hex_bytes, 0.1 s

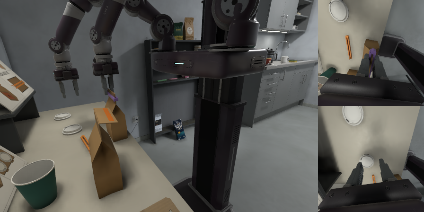R -442 180 725, 0 100 0, 77 0 64, 47. L -225 153 646, 1 100 -3, 86 1 50, 16. Base. Camera 1127, -1 33 94, 100 3 0

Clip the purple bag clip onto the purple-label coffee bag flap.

80080080080080080080C7FA8098318048217FEE92800800800
